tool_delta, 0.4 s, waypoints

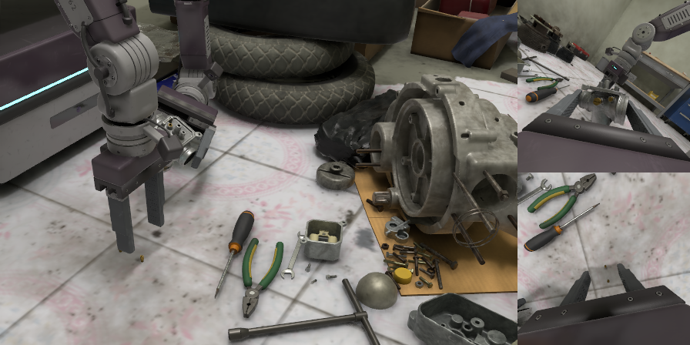R -156 539 689, 1 100 1, -47 1 -88, 60. L -133 481 837, -10 -1 -99, -91 -40 10, 94. Camera 598, 2 53 85, 100 -3 0

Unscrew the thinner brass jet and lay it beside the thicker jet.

R495490430506498583500 L503493479515498443490
